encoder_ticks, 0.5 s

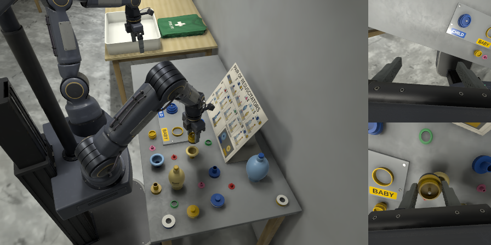R joints -13 49 1 99 -32 42 32, 471 -92 832, 0 -1 -100, 13 -99 1, 46. L joints -6 8 -23 92 -17 76 -13, 401 382 1073, 0 0 -100, 0 -100 0, 110. Torso joints 507. Base. Camera 94 -796 1749, 30 63 -72, 90 -44 -1
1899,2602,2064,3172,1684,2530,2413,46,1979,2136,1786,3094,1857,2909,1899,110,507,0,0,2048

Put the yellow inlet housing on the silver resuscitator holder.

1769,2730,2094,3084,1685,2538,2539,33,1979,2136,1786,3096,1857,2906,1898,110,508,0,0,2048
